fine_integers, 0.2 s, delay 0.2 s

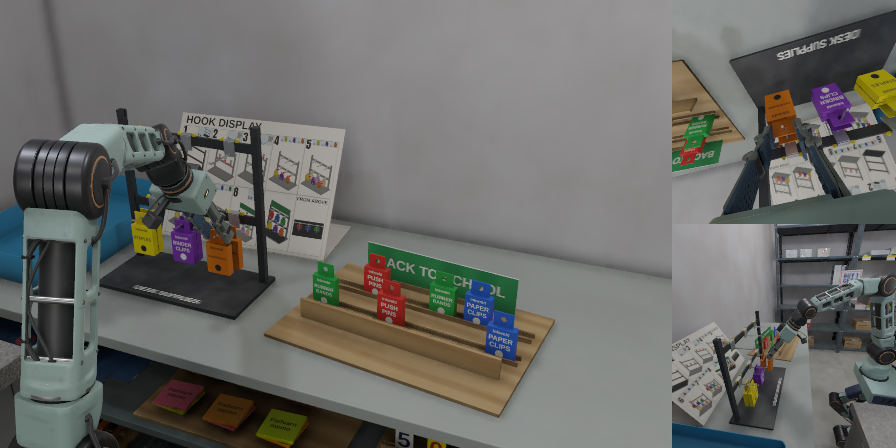R 611 171 152, 59 3 -81, -5 100 0, 34. Base. Camera -437 -622 780, 81 41 -43, 45 -89 -1
61117,17114,15237,-611,25148,253,3437,0,0,0

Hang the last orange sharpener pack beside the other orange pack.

63133,17310,14896,-598,25070,279,2658,0,-21,-4
